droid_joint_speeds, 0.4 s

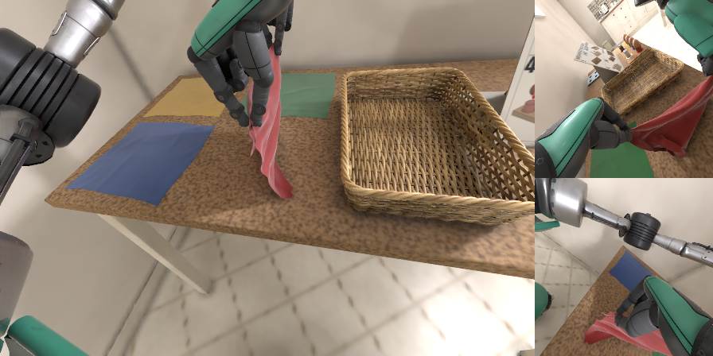R joints 129 10 -80 86 119 -69 -19, 444 164 958, 0 0 -100, -14 99 0, 0, tips 14 33 124, 17 46 124, 7 45 63, -10 43 56, -22 42 51. L joints 119 36 -66 57 112 -96 -53, 649 195 970, 0 -1 -100, -15 99 -1, 0, tips 15 -40 126, 18 -54 126, 7 -45 63, -10 -43 56, -22 -42 51. Torso joints 84. Base. Head 22 28. Camera 241 34 1099, 59 33 -73, 35 -93 -14

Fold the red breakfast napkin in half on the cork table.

[0.05, 0.18, 0.13, 0.02, 0.10, -0.20, -0.06, 1.00, 0.000, 0.000, 0.000, 0.000, 0.000, 0.000, 0.000, 0.000, 0.000, 0.000, 0.000, 0.000, 0.000, 0.000, 0.000, 0.13, -0.27, 0.02, -0.22, -0.05, -0.04, 0.09, 1.00, 0.000, 0.000, 0.000, 0.000, 0.000, 0.000, 0.000, 0.000, 0.000, 0.000, 0.000, 0.000, 0.000, 0.000, 0.000, 0.003, 0.000, 0.000, 0.000, 0.00, 0.00]
